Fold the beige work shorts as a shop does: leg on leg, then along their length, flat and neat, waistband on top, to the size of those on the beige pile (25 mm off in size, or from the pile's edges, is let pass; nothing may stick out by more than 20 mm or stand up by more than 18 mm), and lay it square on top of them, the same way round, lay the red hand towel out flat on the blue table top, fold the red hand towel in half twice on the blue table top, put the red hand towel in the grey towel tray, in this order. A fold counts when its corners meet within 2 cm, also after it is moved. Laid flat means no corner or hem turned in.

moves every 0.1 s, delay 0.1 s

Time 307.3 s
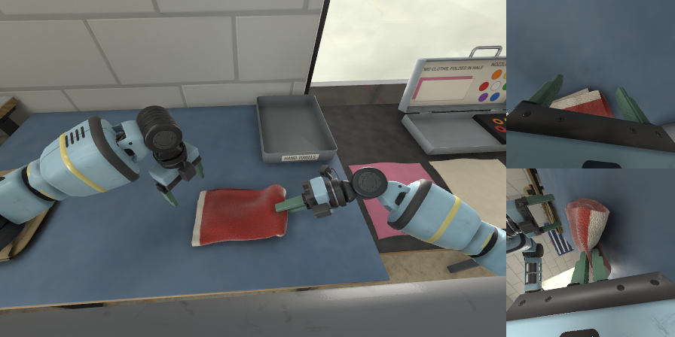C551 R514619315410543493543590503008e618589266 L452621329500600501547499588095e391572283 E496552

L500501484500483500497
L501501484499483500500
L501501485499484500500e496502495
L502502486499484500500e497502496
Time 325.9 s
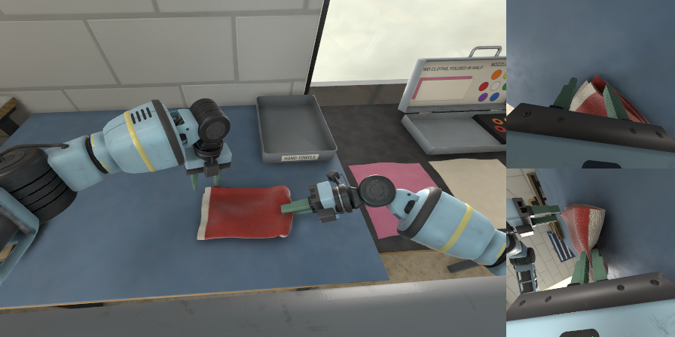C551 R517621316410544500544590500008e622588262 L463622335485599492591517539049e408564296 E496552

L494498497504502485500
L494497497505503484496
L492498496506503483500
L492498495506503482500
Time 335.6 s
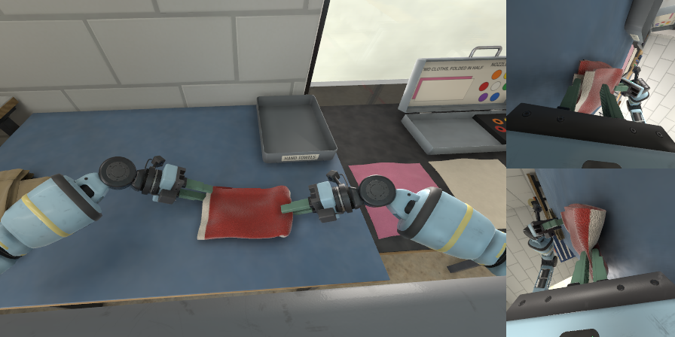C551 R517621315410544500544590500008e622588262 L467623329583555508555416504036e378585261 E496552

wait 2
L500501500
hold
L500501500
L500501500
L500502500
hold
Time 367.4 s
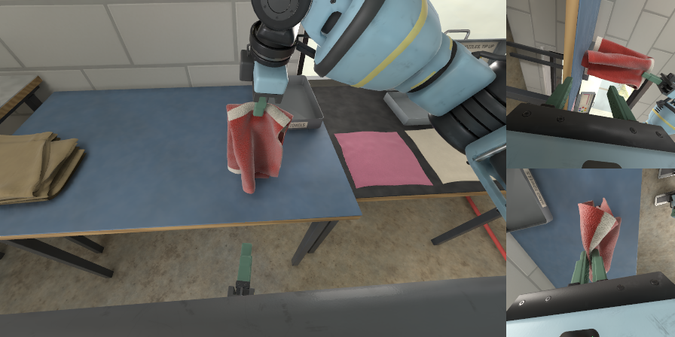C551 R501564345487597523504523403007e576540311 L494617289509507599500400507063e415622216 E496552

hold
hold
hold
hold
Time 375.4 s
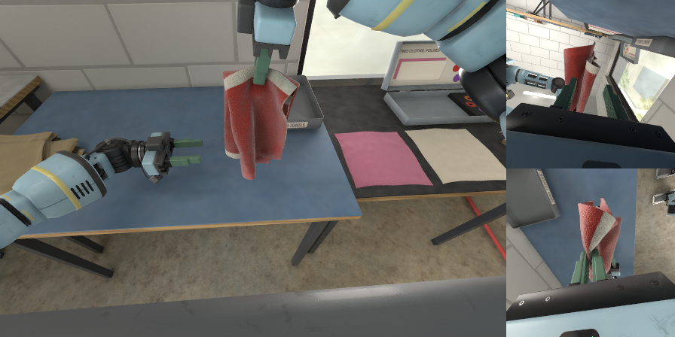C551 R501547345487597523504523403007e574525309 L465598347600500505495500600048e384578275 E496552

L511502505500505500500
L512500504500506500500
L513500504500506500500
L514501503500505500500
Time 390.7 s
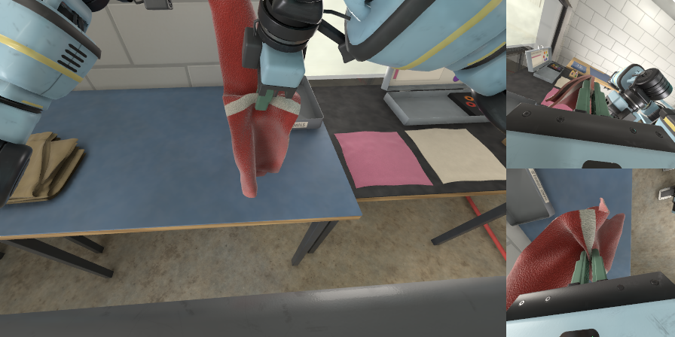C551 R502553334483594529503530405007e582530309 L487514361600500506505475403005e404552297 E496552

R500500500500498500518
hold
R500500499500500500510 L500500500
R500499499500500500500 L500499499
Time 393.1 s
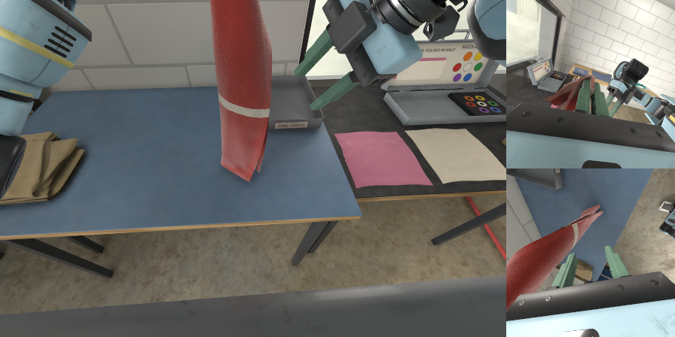C551 R522543328455584529539548421051e611538295 L489503357600497506505492400005e405548297 E496552

R517500501503492504500 L502492497504500499500
R516500502503492504500 L502492497505500499500
R515501501503493504500 L501492498504499500500
R509501500502496502500 L501495498503499500500
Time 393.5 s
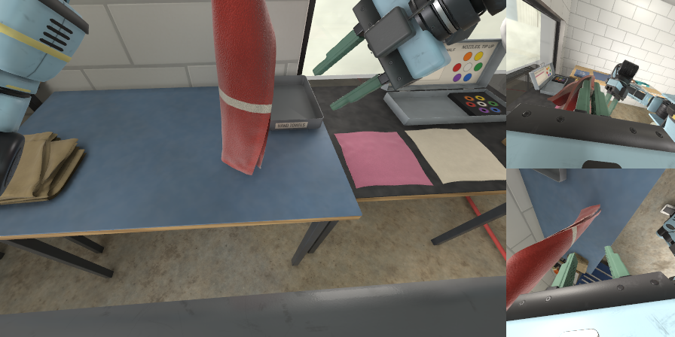C551 R528543328446580526545554429051e618542289 L490500355600496506506498400005e405547298 E496552

R503500500 L500499499
hold
R499500501500500500500 L499500501
hold
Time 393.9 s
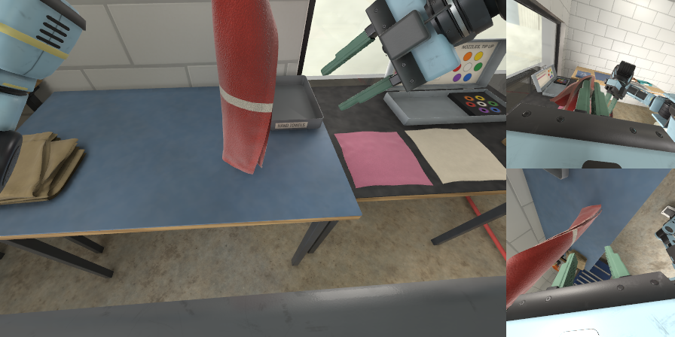C551 R530543328445579526546556431051e619543289 L490499355600496507507500400005e405547298 E496552

hold
hold
hold
L501500500
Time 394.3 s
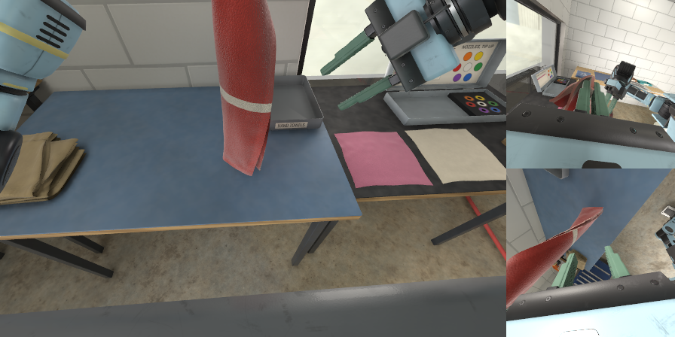C551 R530543329444579526546556431051e619543289 L490499355600496507507500400005e405547298 E496552

hold
hold
hold
hold
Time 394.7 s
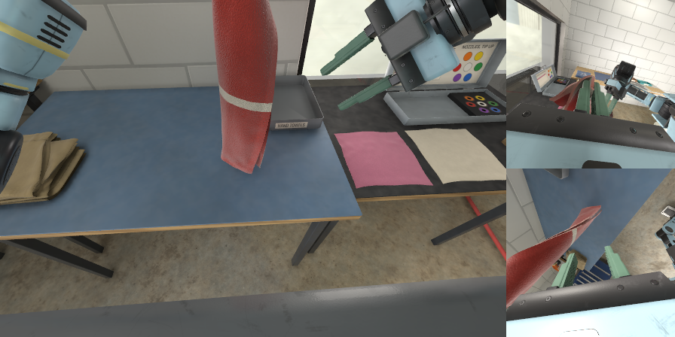C551 R530543329444579526546556431051e619543289 L490499355600496507507500400005e405547298 E496552

hold
hold
hold
hold
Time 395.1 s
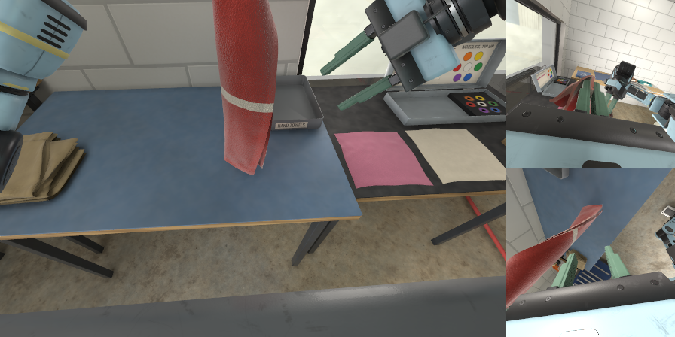C551 R530543329444579526546556431051e619543289 L490499355600496507507500400005e405547298 E496552

hold
hold
hold
hold
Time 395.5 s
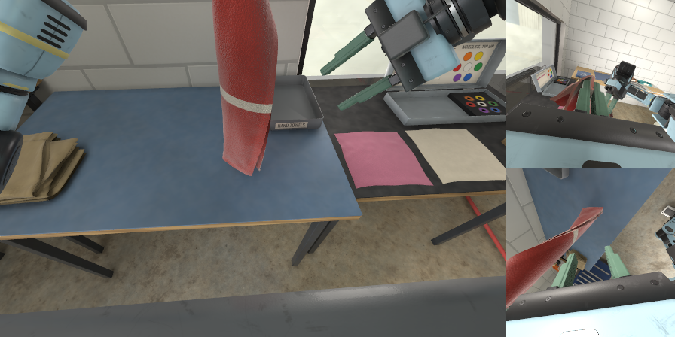C551 R530543329444579526546556431051e619543289 L490499355600496507507500400005e405547298 E496552

hold
hold
hold
hold
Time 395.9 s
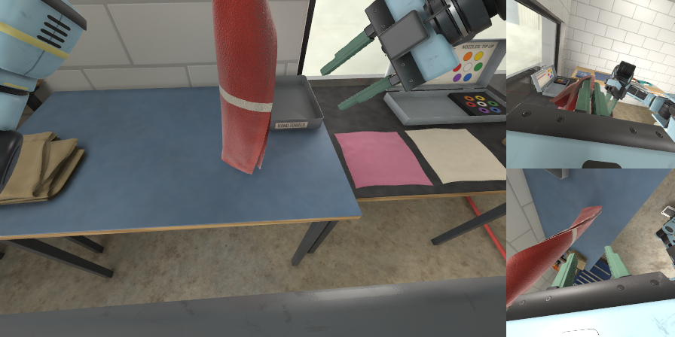C551 R530543329444579526546556431051e619543289 L490499355600496507507500400005e405547298 E496552

hold
hold
hold
hold
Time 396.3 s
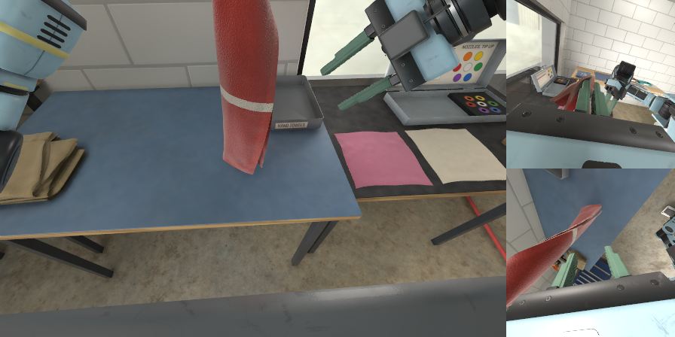C551 R530543329444579526546556431051e619543289 L490499355600496507507500400005e405547298 E496552

hold
hold
hold
hold
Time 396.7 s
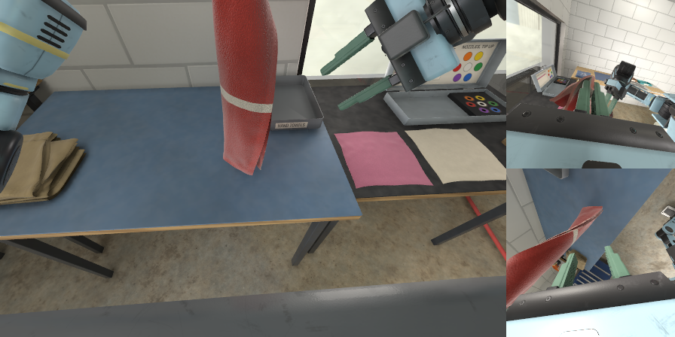C551 R530543329444579526546556431051e619543289 L490499355600496507507500400005e405547298 E496552

hold
hold
hold
hold
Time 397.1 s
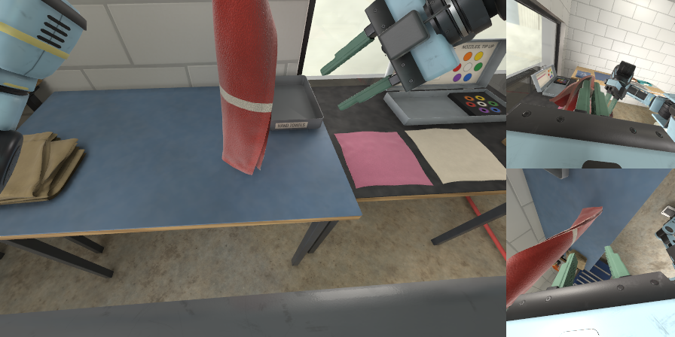C551 R530543329444579526546556431051e619543289 L490499355600496507507500400005e405547298 E496552

hold
hold
hold
hold
hold
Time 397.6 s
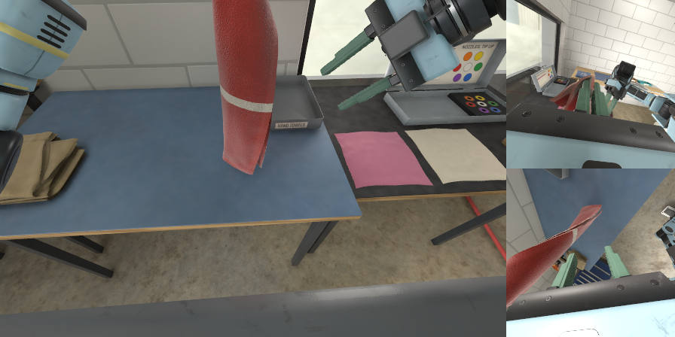C551 R530543329444579526546556431051e619543289 L490499355600496507507500400005e405547298 E496552

hold
hold
hold
hold
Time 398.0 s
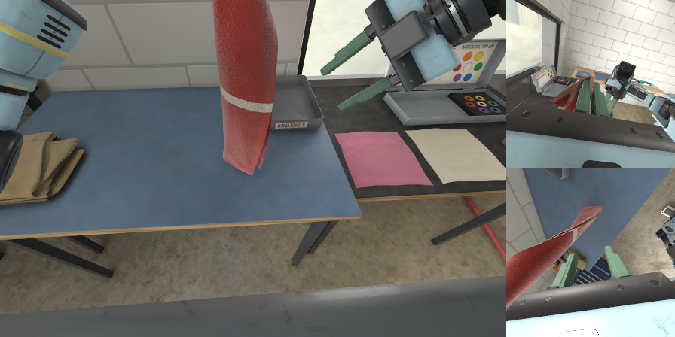C551 R530543329444579526546556431051e619543289 L490499355600496507507500400005e405547298 E496552

hold
R501499502497504503510
R501498503494507506500
R501498504493509507500
R501498505493510506500
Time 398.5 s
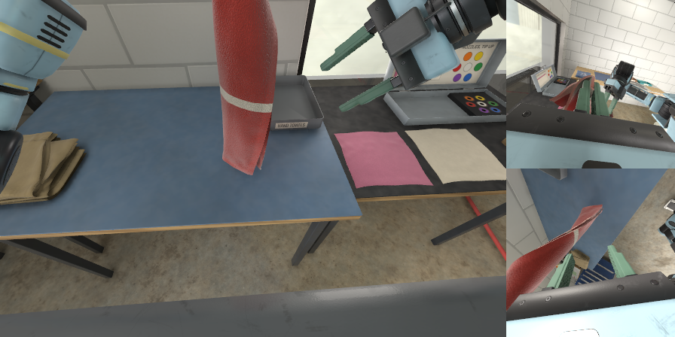C551 R530542329442577526539554425061e620544288 L490499355600496507507500400005e405547298 E496552

R501498505492510507500
R501498505492510507500
R501499505492510507500
R501498505492510507500 L500499500
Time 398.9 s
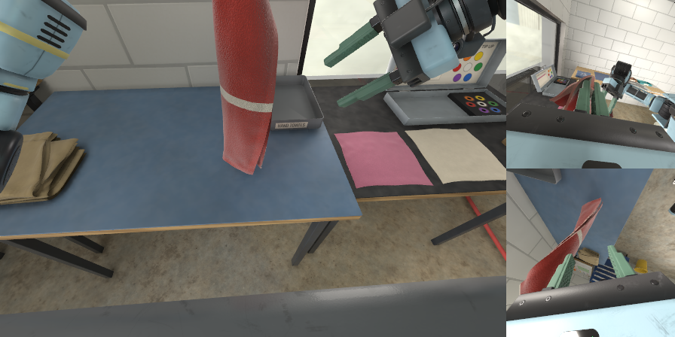C551 R531542332438574526521548415061e621545287 L490499355600496507507500400005e405547298 E496552

R501498505491510507500
R501498504491510507500e504499496
R501498505491510508500
R501498505491510508500
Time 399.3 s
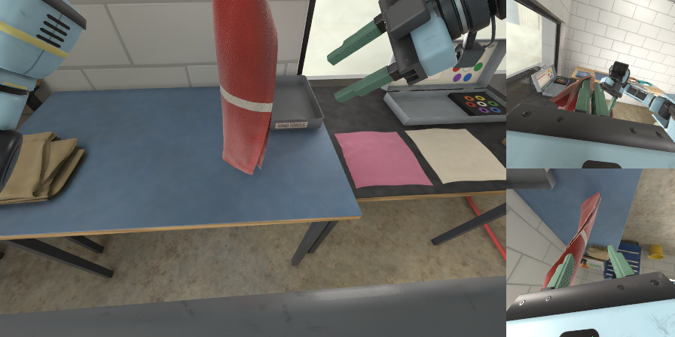C551 R531541334434571526503537407061e622545286 L490499355600496507507500400005e405547298 E496552

R501498505490509507500
R501498505490509507500
R500498505490509508500
R501498505490509508500
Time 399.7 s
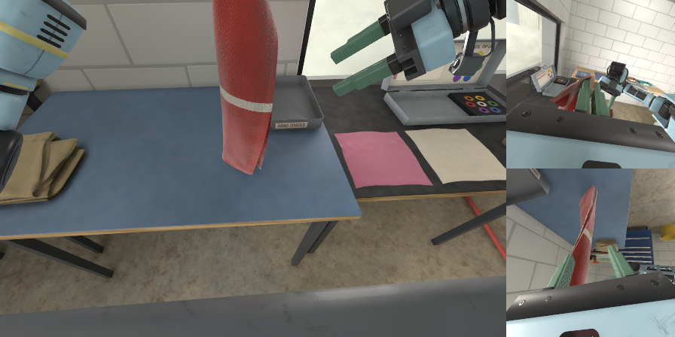C551 R531540336430567525486523404061e622546285 L490499355600496507507500400005e405547298 E496552

R502497505489509507500 L500500500
R501497505489509507500
R501498505489509507500
R501498505489509507500
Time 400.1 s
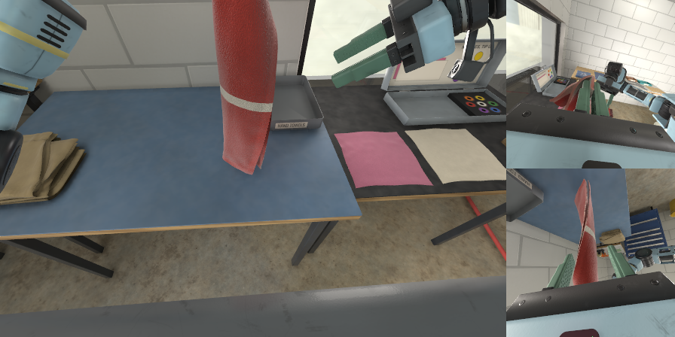C551 R532539338426563525472505404061e623547285 L490499355600496507507500400005e405547298 E496552

R501498504489508508500
R501498504489508508500
R502498505489508507500
R501497505489508507500
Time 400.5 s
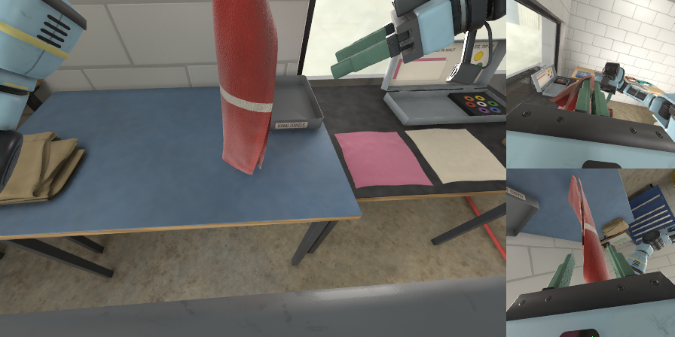C551 R532538340423559524462488408061e623548284 L490499355600496507507500400005e405547298 E496552

R500498505488508507500
R501498505488507507500e501499499
R501498505488507507500
R501498504488507507500
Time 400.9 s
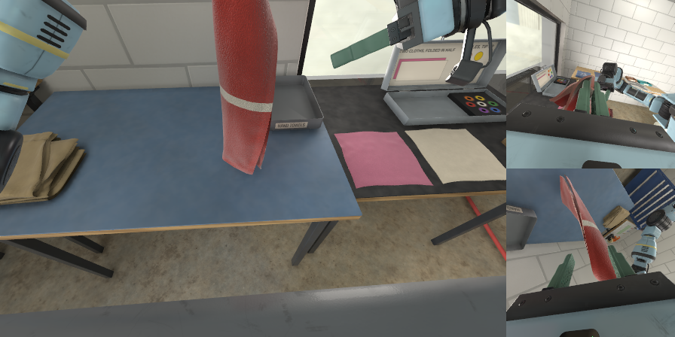C551 R533537342419555523454465418061e623548284 L490499355600496507507500400005e405547298 E496552

R501499504488507506500
R501498505489506506500
R501498505489506506500
R501498504488506507500
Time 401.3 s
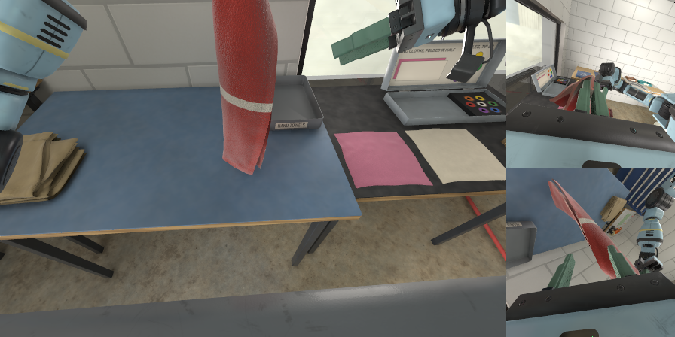C551 R533536344417551522450450429061e623548284 L490499355600496507507500400005e405547298 E496552

R501498504488506506500
R501498504489505505500
R500498502494503504500
hold
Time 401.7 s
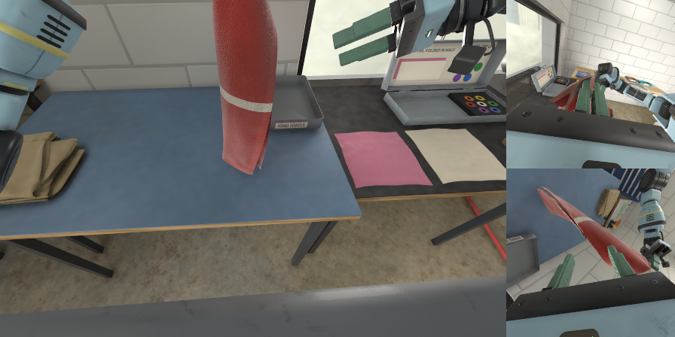C551 R533535346414548520450434444061e623549284 L490499355600496507507500400005e405547298 E496552

R500500500500500500500
hold
R500500500
hold
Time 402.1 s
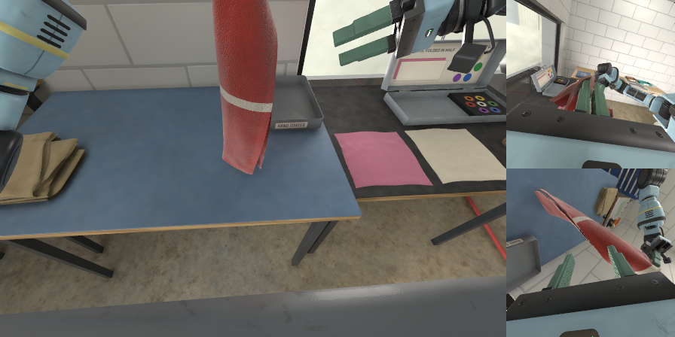C551 R533535346414547520451432445061e623549284 L490499355600496507507500400005e405547298 E496552

R500500500499501501500
R500499502494503503500
R499498503489504504500
R499497504487505505500
R499498505486505506500
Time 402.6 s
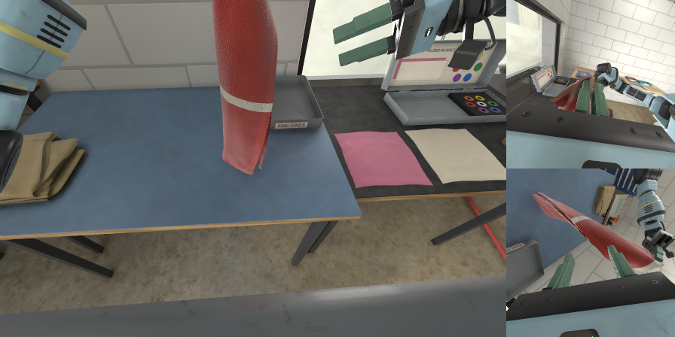C551 R533535347413545519451427453061e623549284 L490499355600496507507500400005e405547298 E496552

R499498504486505507500e500499500
R498498504486505506500
R499497504486505506500
R499498504486505506500
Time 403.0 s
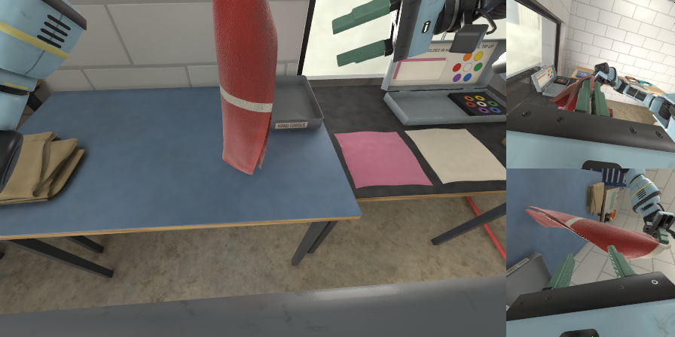C551 R533534349410541517456415473061e622549285 L490499355600496507507500400005e405547298 E496552

R499498504485505506500
R498497505485504506500
R498497505485504506500
R499498505485504506500
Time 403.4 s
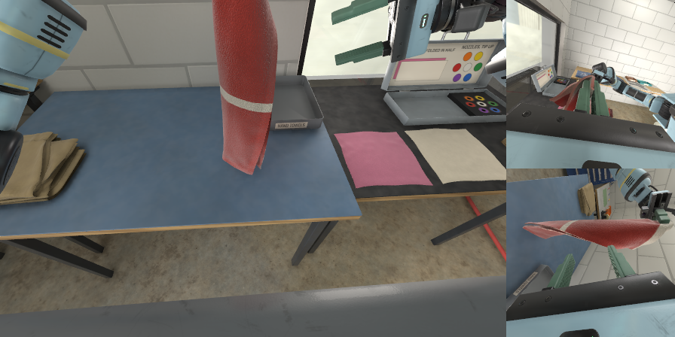C551 R532532351408536514464407498061e620549287 L490499355600496507507500400005e405547298 E496552

R499497504484504506500
R499497504484503506500
R499497504484503506500
R499498505484503505500e498497502
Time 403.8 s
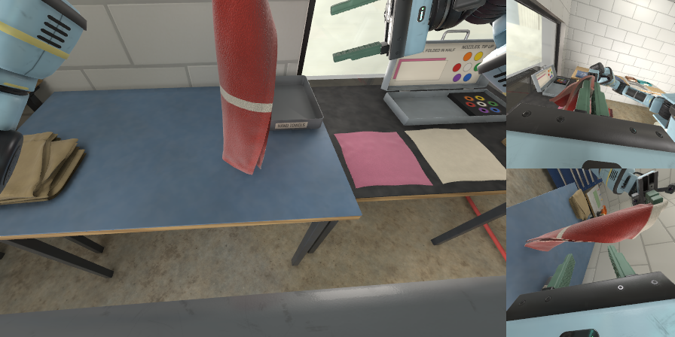C551 R532531352406531511471406519061e619550288 L490499355600496507507500400005e405547298 E496552

R499498504484503505500
R499496504484503505500
R498497504483503505500
R499497505483503505500
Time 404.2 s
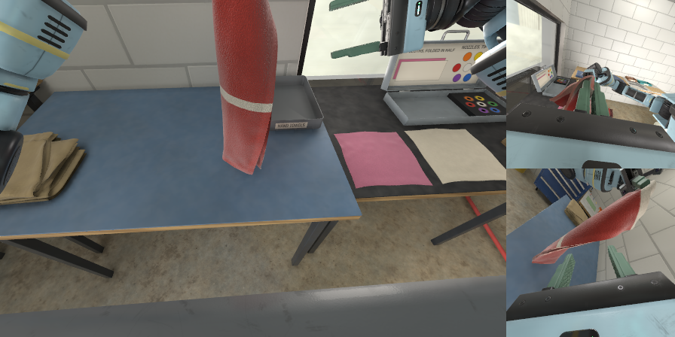C551 R531530354404527509480412543061e618549289 L490499355600496507507500400005e405547298 E496552

R499497504484502505500
R499497504484502505500
R498497504483501505500
R499498505483501504500
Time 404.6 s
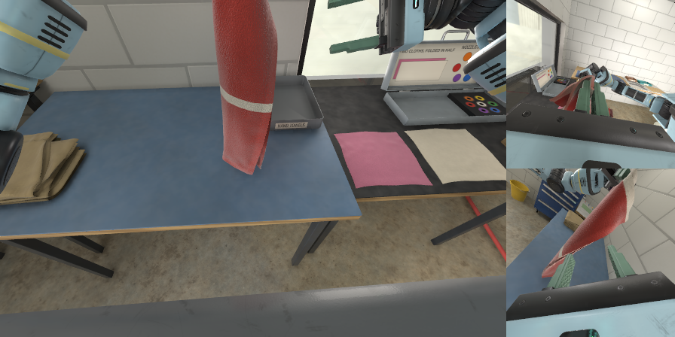C551 R531529356402521506488426566061e616549291 L490499355600496507507500400005e405547298 E496552

R499498505483501504500
R499497504483501504500
R499497504483501504500
R499497504483501504500
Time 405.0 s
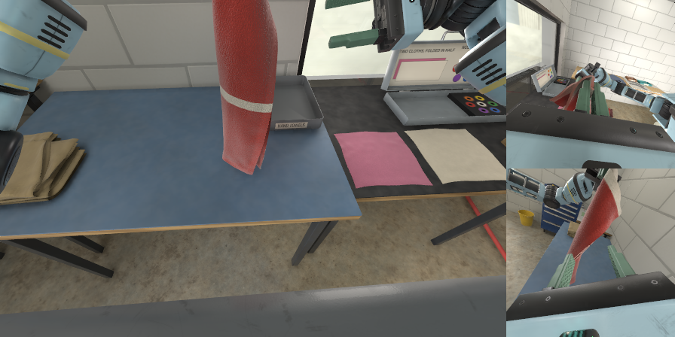C551 R530527358401516502493445583061e614549293 L490499355600496507507500400005e405547298 E496552

R499498504484500504500e493504506
R499497504484500503500e491507506
R499498505484500503500e491508505
R499497504484500503500e492504505
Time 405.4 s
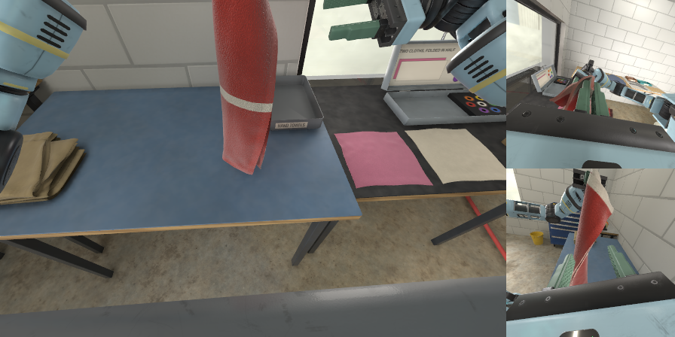C551 R530526360401511499495464593061e611551295 L490499355600497507507500400005e405547298 E496552

R499499504484500503500e492505505
R499497504484499503500e491505505
R499498504484499503500e492504505
R499497503486499503500e493503504
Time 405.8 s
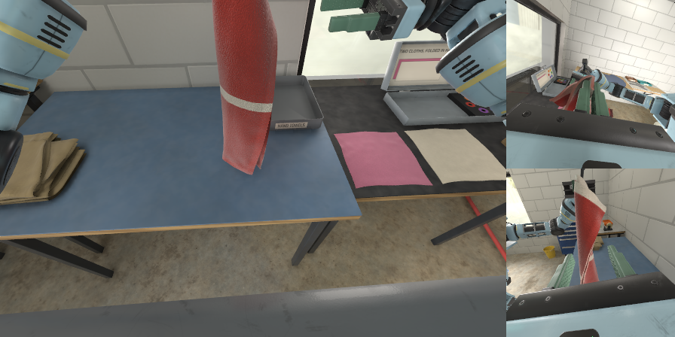C551 R530525362400506496495490599061e607553297 L490499355600496507507500400005e405547298 E496552

R499498502492499501500
R500499501497500500500
hold
hold
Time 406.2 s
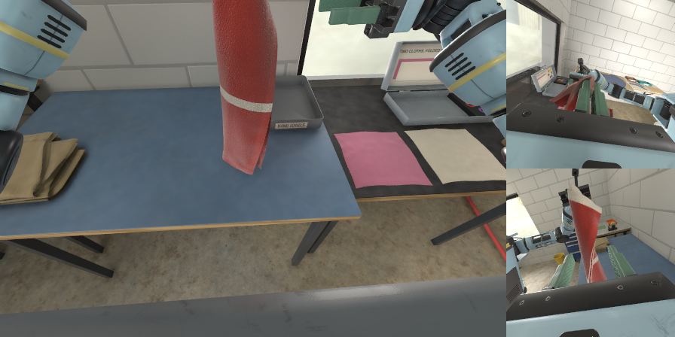C551 R529525363400504495495501600061e605553298 L490499355600496507507500400005e405547298 E496552

E500497
E500479
E500449
E500415
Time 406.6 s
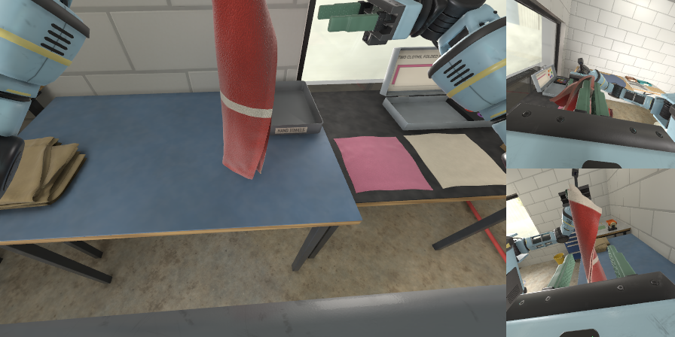C547 R530526362400504495495501600061e606554297 L490500354600496507507500400005e405548297 E496548

E499391
E499385
E499400
E500431
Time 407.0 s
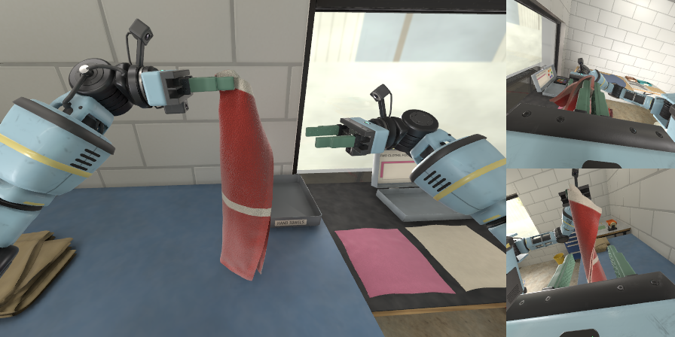C521 R529534357400504495495500600061e605563293 L490508350600496507507500400005e405556292 E496521

hold
hold
hold
hold
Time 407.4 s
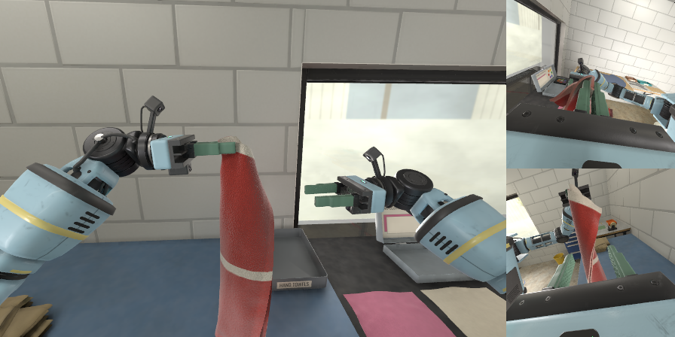C514 R529536356400504495495500600061e606565292 L490511349600496507507500400005e405559291 E496514

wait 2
R497505498500499501503
R494511496500498501505
R491515495500497501500
R490515495500497501505e493514502
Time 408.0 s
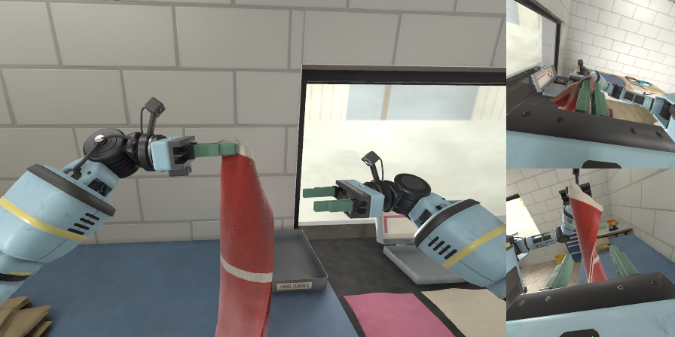C514 R528539356400503493493500600066e605567292 L490511349600496507507500400005e405559291 E496514

R487516494500496501500
R486516494500496501504
R484514493500496501500
R483512493500496501500
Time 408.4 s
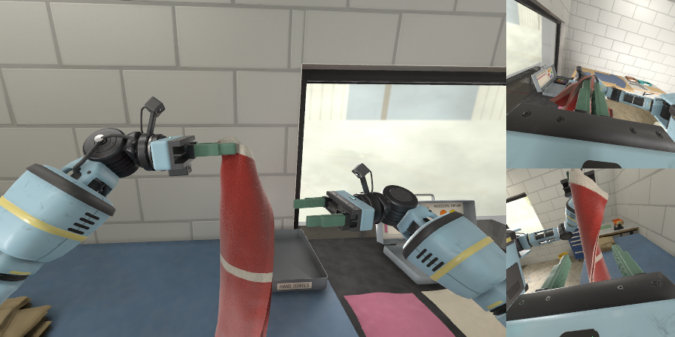C514 R522546353401501487487500599075e601573292 L490511349600496507507500400005e405559291 E496514

R480509494500496501500
R479506495
R479504496
R479503496
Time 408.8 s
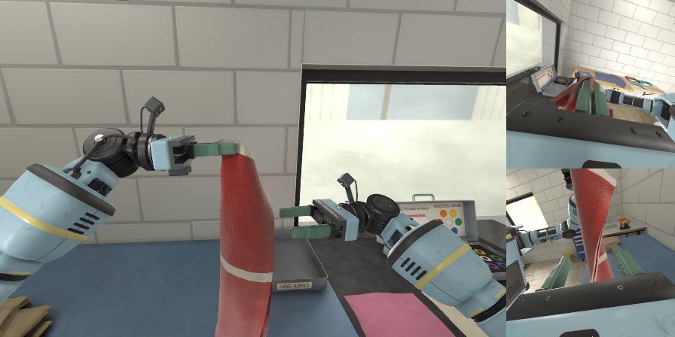C514 R514549351401500483483500599075e597576294 L490511349600496507507500400005e405559291 E496514

R478502496
R478501496
R479501497
R480501497
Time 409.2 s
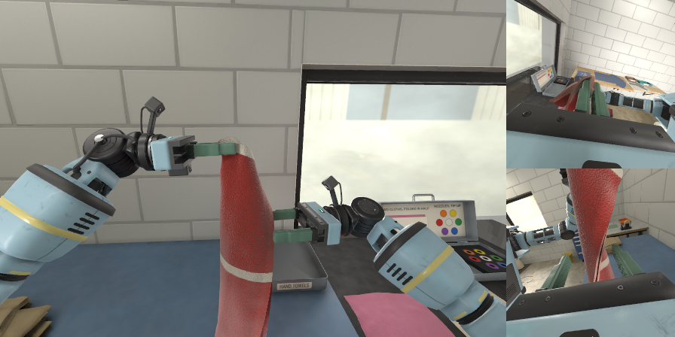C514 R506550349401500483483500599075e594577295 L490511349600496507507500400005e405559291 E496514

R483501497
R487500498e495498503
R492500499e498497502
hold
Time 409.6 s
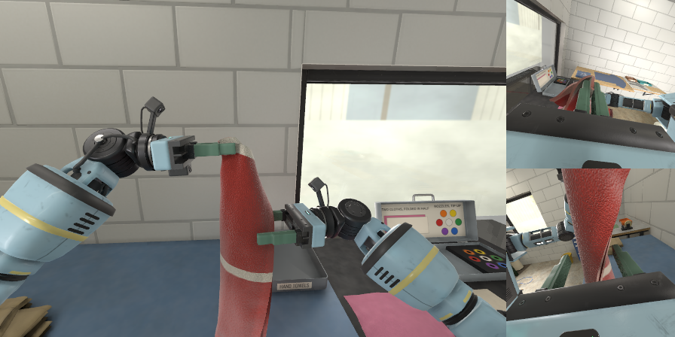C514 R498551348401500483483500599075e591577296 L490511349600496507507500400005e405559291 E496514

hold
hold
R500499500500500500496
R500498501500501500487
